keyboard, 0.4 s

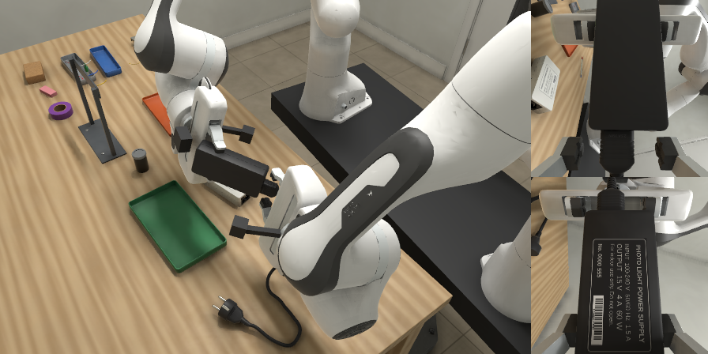R -87 578 603, 40 7 -91, 27 -96 5, 57. L 15 610 561, -41 -6 91, 26 -96 6, 60. Camera 795, 0 72 70, 100 -1 0

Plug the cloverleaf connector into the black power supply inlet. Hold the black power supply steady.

R> a2 s1 l1 x10 L> d16 f2 s31
